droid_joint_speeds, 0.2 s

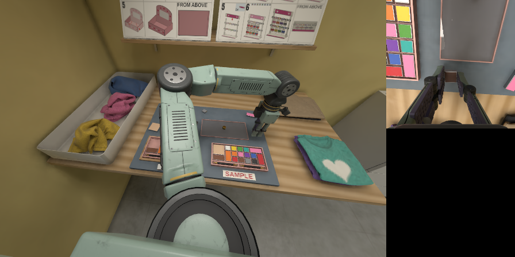R joints -23 107 93 103 74 84 7, 663 -241 864, 0 0 -100, 100 8 0, 23. Torso joints 618. Base. Camera 233 10 1343, 64 8 -76, 13 -99 0

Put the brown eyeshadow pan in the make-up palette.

[-0.59, 0.07, -0.17, 0.55, -0.04, -0.03, 0.07, 1.00, 0.000, 0.000, 0.000, 0.00]
